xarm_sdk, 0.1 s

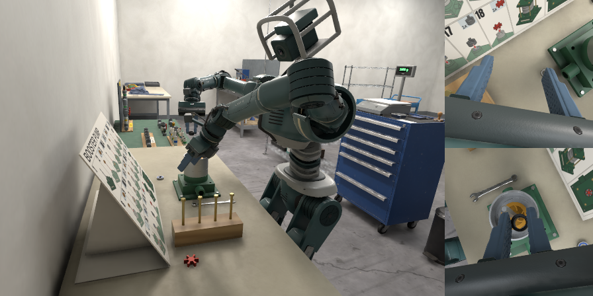R 378 -175 252, 13 57 -81, 98 -21 0, 20. L 438 83 206, 42 -41 -81, -70 -71 0, 62. Base. Camera 596 924 523, -29 -91 -29, -96 29 4
right.set_servo_cartesian([378.2, -175.1, 251.6, 179.9, -36.0, 77.6])
right.set_gripper_position(155)
left.set_servo_cartesian([438.4, 83.1, 205.6, 179.8, -36.1, -44.3])
left.set_gripper_position(479)
base.move(0.0, 0.0, 0.0)

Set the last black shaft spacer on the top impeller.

right.set_servo_cartesian([366.3, -151.4, 258.4, 180.0, -35.9, 82.3])
right.set_gripper_position(3)
left.set_servo_cartesian([438.4, 83.0, 205.7, 179.8, -36.1, -44.3])
base.move(0.0, 0.1, 0.0)
